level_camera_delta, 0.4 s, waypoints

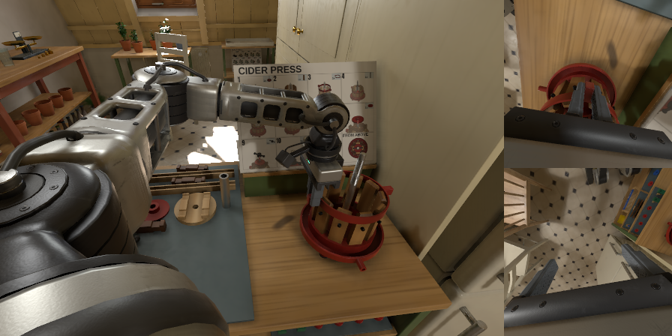R 433 107 -105, 0 100 0, -62 0 78, 110. L 143 390 408, 2 100 0, -14 0 99, 14. Base. Head 52 37. Camera 536, 0 60 80, 100 0 0

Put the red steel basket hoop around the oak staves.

R500500500 L500508500500500499486 B500500500
